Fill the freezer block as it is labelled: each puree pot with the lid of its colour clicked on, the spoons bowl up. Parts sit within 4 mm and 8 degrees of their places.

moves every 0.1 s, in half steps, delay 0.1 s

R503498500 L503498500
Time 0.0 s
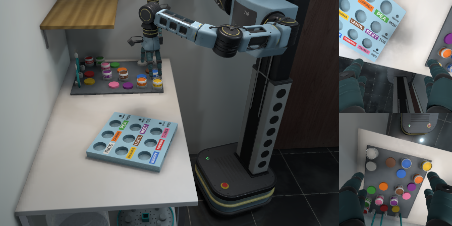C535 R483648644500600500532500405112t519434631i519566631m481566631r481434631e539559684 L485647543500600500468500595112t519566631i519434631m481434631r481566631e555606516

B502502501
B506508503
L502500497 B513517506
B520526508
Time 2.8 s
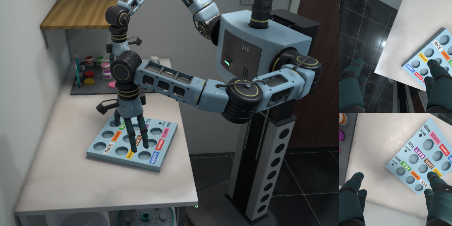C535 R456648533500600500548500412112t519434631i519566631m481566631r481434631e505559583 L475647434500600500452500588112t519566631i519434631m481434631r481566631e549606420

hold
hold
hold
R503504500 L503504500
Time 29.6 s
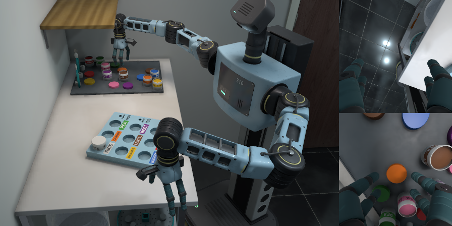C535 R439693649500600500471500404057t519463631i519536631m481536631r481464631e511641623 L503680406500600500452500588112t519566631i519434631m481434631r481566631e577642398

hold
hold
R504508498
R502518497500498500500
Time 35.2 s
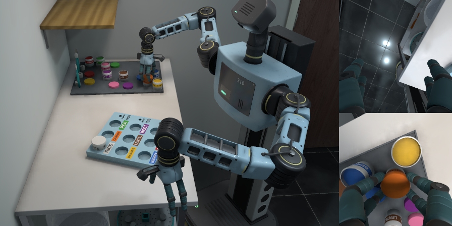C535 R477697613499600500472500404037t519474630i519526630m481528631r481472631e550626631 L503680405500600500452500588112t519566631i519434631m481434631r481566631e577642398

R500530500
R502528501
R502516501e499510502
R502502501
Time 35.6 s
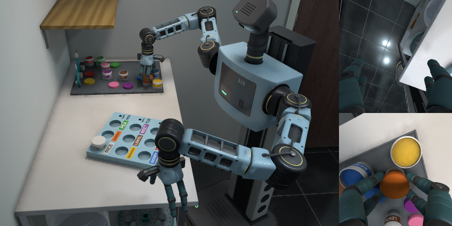C535 R477698612499600501472500404036t519473630i519525630m481527630r481471630e549626632 L504680405500600500452500588112t519566631i519434631m481434631r481566631e577642398

R502482501
R502460501
R502448501
R504450501
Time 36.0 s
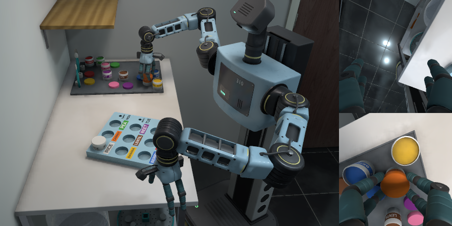C535 R477694613500600500472500404037t519473630i519526630m481527630r481472631e550627632 L502680406500600500452500588112t519566631i519434631m481434631r481566631e577643398

R504466498
hold
hold
hold
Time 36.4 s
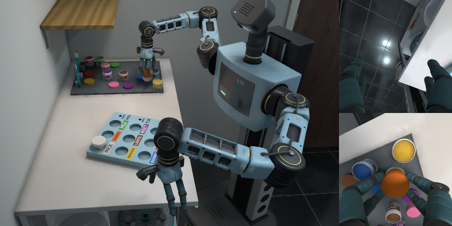C535 R477689613500600500472500404037t519473630i519526630m481527631r481472631e551626631 L503679406500600500452500588112t519566631i519434631m481434631r481566631e577642398

hold
hold
hold
hold
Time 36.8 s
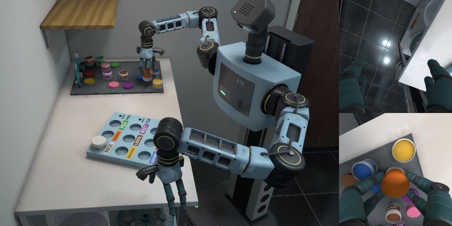C535 R477689613500600500472500404037t519473630i519526630m481527631r481472631e551626631 L503679406500600500452500588112t519566631i519434631m481434631r481566631e577642398

R503500500
hold
hold
hold
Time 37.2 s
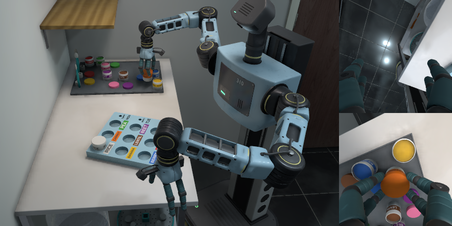C535 R477689613500600500472500404037t519473630i519526630m481527631r481472631e551626631 L503679406500600500452500588112t519566631i519434631m481434631r481566631e577642398

R499512502500502500500t500516496i500474491m500474491r500526492
R496526505t500519495i500471489m500471489r500529490
R496534502i500470489m500470489r500530490
R499534502t499519494r500530489
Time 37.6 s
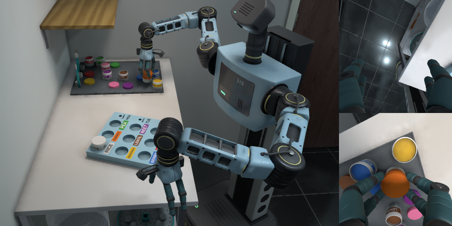C535 R476692613500600500471500404036t520474630i519526630m481527630r481472631e550626631 L503679406500600500452500588112t519566631i519434631m481434631r481566631e577642398

R502528501i500470488e493508502
R503526500
R503524500
R503524500
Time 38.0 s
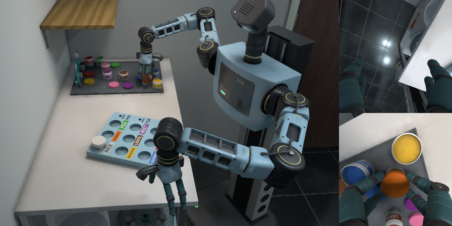C535 R476697613500600500471500404036t519474630i519526630m481527630r481472631e549627632 L503679406500600500452500588112t519566631i519434631m481434631r481566631e577642398

R501528498
R501532498i500471489
R500532500
hold
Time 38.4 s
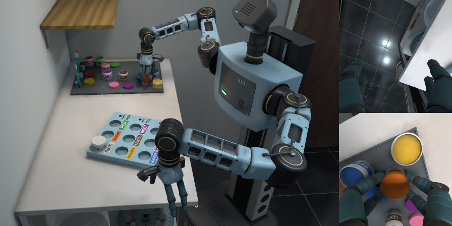C535 R476698613499600501471500404036t519473630i519525630m481526630r481472631e549627632 L503680405500600500452500588112t519566631i519434631m481434631r481566631e577642398

R502520501
R502504501 L496498505
R502484501
R502462501
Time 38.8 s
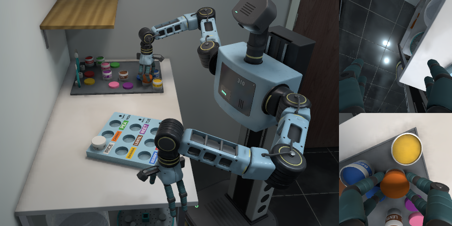C535 R476697613500600500471500404036t519473630i519525630m481526630r481472631e549627632 L503680405500600500452500588112t519566631i519434631m481434631r481566631e577642398

R503450500e506500499
R504448498
R504466498
hold
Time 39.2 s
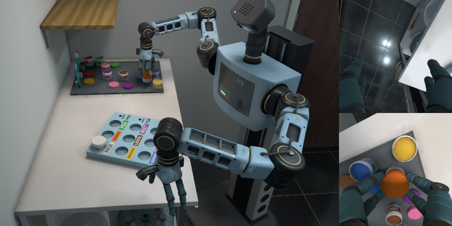C535 R476690613500600500471500404036t519474630i519526630m481527630r481472631e550627631 L503679406500600500452500588112t519566631i519434631m481434631r481566631e577642398

hold
hold
hold
hold
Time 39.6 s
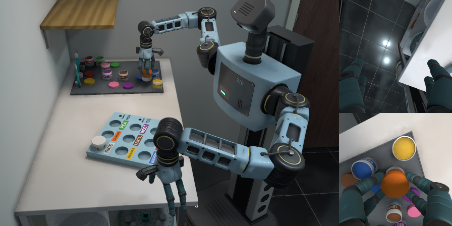C535 R476689613500600500471500404036t519474630i519526630m481527630r481472631e550626631 L503680406500600500452500588112t519566631i519434631m481434631r481566631e577642398

R499498489500498500500
R495498473500494500500
R486498446500486500500
R479498420500478500500
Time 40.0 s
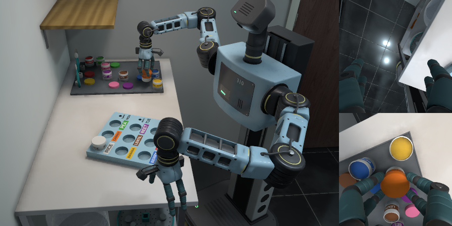C535 R475689611500600500473500404036t519474630i519526630m481527630r481472631e549627632 L503679406500600500452500588112t519566631i519434631m481434631r481566631e577642398

R470498395499472502500
R467498380499468502500
R465498373499466502500
R464498370500464500500
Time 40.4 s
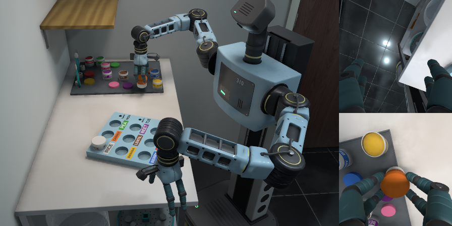C535 R470689593500600500490500401036t519474630i519526630m481527630r481472631e538629631 L503680406500600500452500588112t519566631i519434631m481434631r481566631e577642398

R464498370500464500500
R463498369499464502500
R464498370499466502500
R464496370499466502500
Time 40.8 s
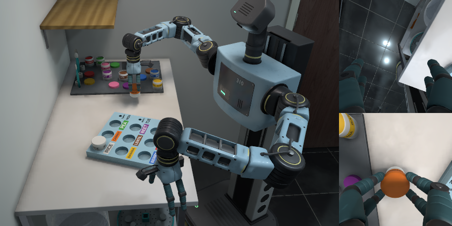C535 R463689571500600501511501401036t519474630i519526630m481527630r481472631e519636627 L503680406500600500452500588112t519566631i519434631m481434631r481566631e577642398

R464496370499466502500
R464496370499466502500e398552407
R464498370499464502500e408540400
R464498370499464502500
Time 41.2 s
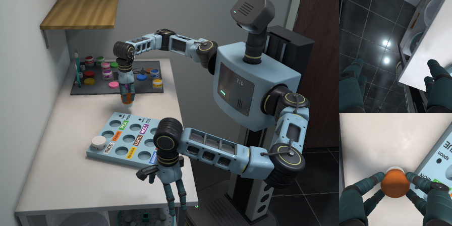C535 R457689549500600501531500405036t519474630i519526630m481527630r481472631e500647614 L503680406500600500452500588112t519566631i519434631m481434631r481566631e577642398

R464498370499464502500
R463496369499466502500
R464498370499466502500
R463498372499466502500
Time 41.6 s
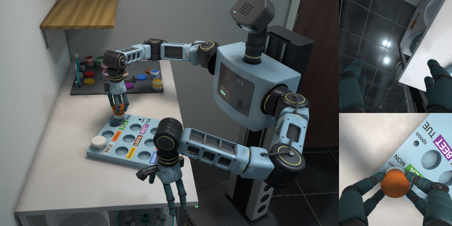C535 R450689526501600500550500413036t519474630i519526630m481527630r481472631e486652594 L503680406500600500452500588112t519566631i519434631m481434631r481566631e577642398

R467498380499468502500
R471498394499470502500
R478498422498478503500
R485498448499484504500
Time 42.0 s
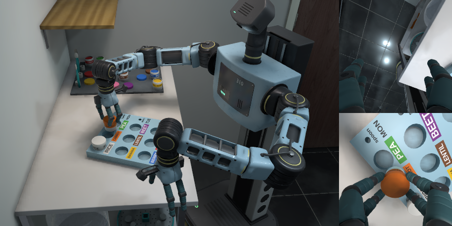C535 R444689506501600501565500424036t519474630i519526630m481527630r481472631e480652573 L503680405500600500452500588112t519566631i519434631m481434631r481566631e577642398

R491498475
hold
R498498499
hold
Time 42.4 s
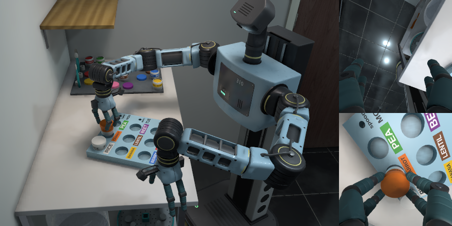C535 R443688501500600500569500428036t519474630i519526630m481527630r481472631e480651566 L503680405500600500452500588112t519566631i519434631m481434631r481566631e577642398

hold
hold
hold
hold
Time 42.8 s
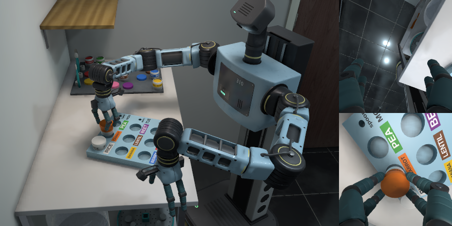C535 R442688501500600500569501428036t519474630i519526630m481527630r481472631e479651566 L503680405500600500452500588112t519566631i519434631m481434631r481566631e577642398

R502498504
hold
hold
R500498503
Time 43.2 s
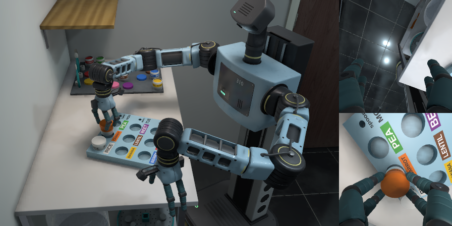C535 R442688501499600500569501428036t519474630i519526630m481527630r481472631e480651566 L503680405500600500452500588112t519566631i519434631m481434631r481566631e577642398

hold
hold
hold
R503506502498500499500
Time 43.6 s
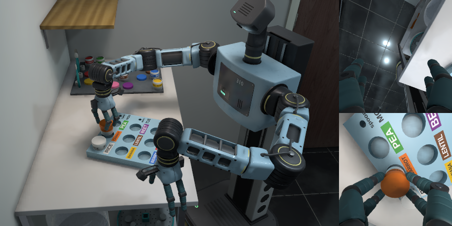C535 R442688501500600500569500428036t519474630i519526630m481527630r481472631e480651566 L503680405500600500452500588112t519566631i519434631m481434631r481566631e577642398

R503516502
R503524502
R502528501
R502528501
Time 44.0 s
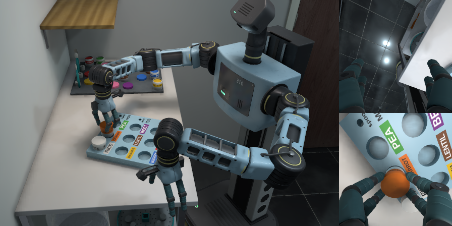C535 R442691501500600500569500428036t519474630i519526630m481527630r481472631e480652567 L503680405500600500452500588112t519566631i519434631m481434631r481566631e577642398

R502526501
R502516501
hold
hold
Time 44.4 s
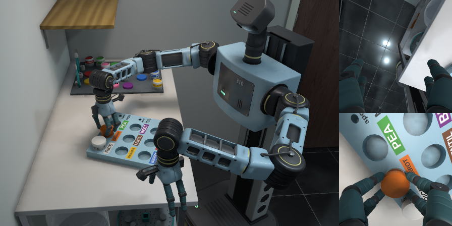C535 R442696501500600500569500428036t519474630i519526630m481527630r481472631e480654567 L503680405500600500452500588112t519566631i519434631m481434631r481566631e577642398

hold
hold
R503500500t499514497i500477493m500477493r500523494
Rt500505499i500492498m500492498r500508498
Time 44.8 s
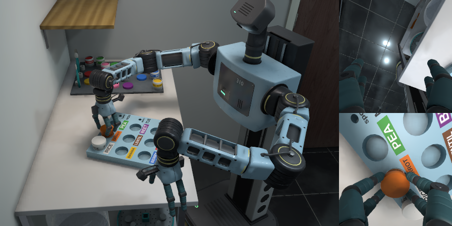C535 R442696501500600500569500428036t519474630i519526630m481527630r481472631e480654567 L503680405500600500452500588112t519566631i519434631m481434631r481566631e577642398

Rt500499500i500501500m500501500r500499500
Rt500497500i500503500m500503500r500497500
Rt500496500i500505500m500505500r500496500
Rt499493500i500509500m500508500r500493500
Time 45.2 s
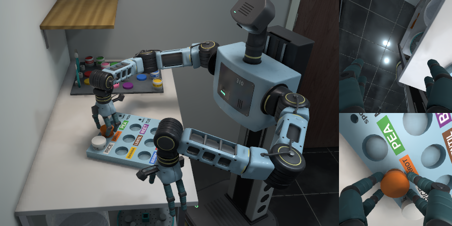C535 R442696501500600500569500428042t519470630i519528630m481529630r481469631e480654567 L503680405500600500452500588112t519566631i519434631m481434631r481566631e577642398

Rt499492500i500509500r500493500
Rt499495500i500505500r500496500
Rt500499501r500499501
hold
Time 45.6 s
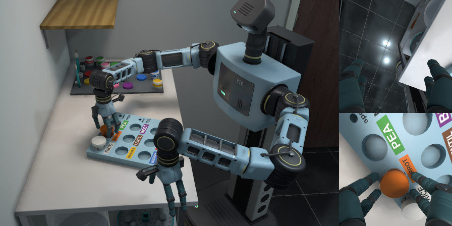C535 R442696501500600500569500428057t519463630i519536631m481536630r481463631e480654567 L503680405500600500452500588112t519566631i519434631m481434631r481566631e577642398

Rr500501500
Rm500500501
hold
hold
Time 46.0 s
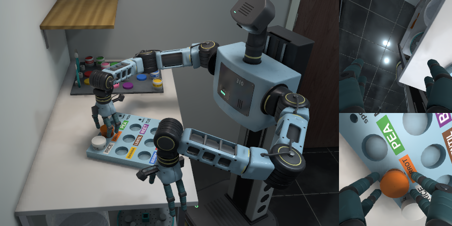C535 R442696501500600500569500428056t519464631i519536631m481536631r481464631e480654567 L503680405500600500452500588112t519566631i519434631m481434631r481566631e577642398

R502486504
R502472507
R505462517
R510462533500502500500
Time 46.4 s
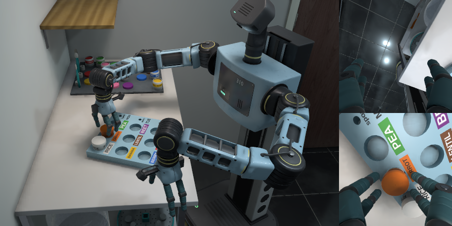C535 R442693502500600500569500428056t519464631i519536631m481536631r481464631e480653567 L503680405500600500452500588112t519566631i519434631m481434631r481566631e577642398

R515474562500504500500
R518488593500506500500
R524498615501506498500
R527500628501508498500
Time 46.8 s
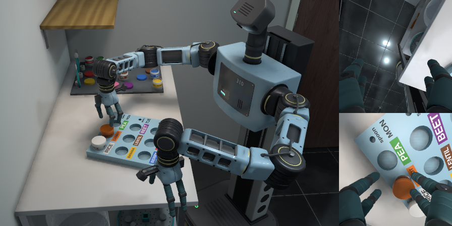C535 R444689513500600499567500426056t519464631i519536631m481536631r481464631e481652576 L503680405500600500452500588112t519566631i519434631m481434631r481566631e577642398

R529502632501508498500
R528504633501508498500
R529504635501508498500
R530504633501508498500
